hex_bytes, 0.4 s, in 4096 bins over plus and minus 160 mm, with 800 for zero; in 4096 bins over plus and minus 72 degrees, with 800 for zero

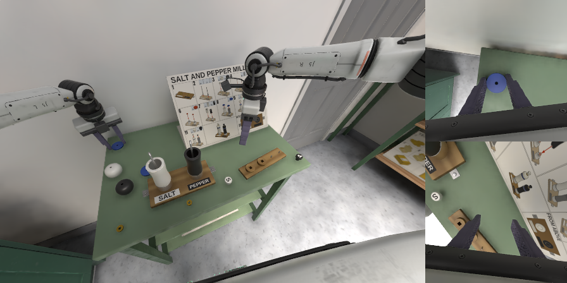R 122 383 404, 0 100 0, 23 0 97, 72. L -422 455 422, -11 98 13, 77 0 63, 45. Base. Camera 469, 0 72 69, 100 0 0

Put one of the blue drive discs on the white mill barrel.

8008008008008008006F06F785461F800800800B9F800800800
